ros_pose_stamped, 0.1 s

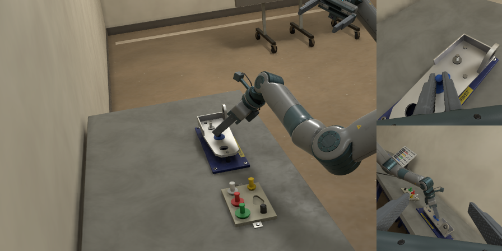R 363 -431 337, 65 76 -7, 72 -58 38, 128. L 738 -188 69, 64 -34 -69, -47 -88 0, 14. Base. Camera 700 1313 817, 8 -90 -43, -99 -3 -12
right_pose: {position: {x: 0.3628, y: -0.4313, z: 0.3372}, orientation: {x: -0.591, y: -0.431, z: -0.663, w: 0.158}}
right_gripper: {position: 0.1280}
left_pose: {position: {x: 0.7385, y: -0.1883, z: 0.0685}, orientation: {x: 0.892, y: -0.222, z: 0.382, w: 0.095}}
left_gripper: {position: 0.0144}
base: {forward: 0.0000, left: 0.0000, turn_left: 0.000}

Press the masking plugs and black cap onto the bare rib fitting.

right_pose: {position: {x: 0.3631, y: -0.4314, z: 0.3369}, orientation: {x: -0.591, y: -0.431, z: -0.663, w: 0.158}}
left_pose: {position: {x: 0.7377, y: -0.1876, z: 0.0538}, orientation: {x: 0.894, y: -0.222, z: 0.378, w: 0.095}}
left_gripper: {position: 0.0000}
base: {forward: -0.0001, left: 0.0001, turn_left: 0.000}
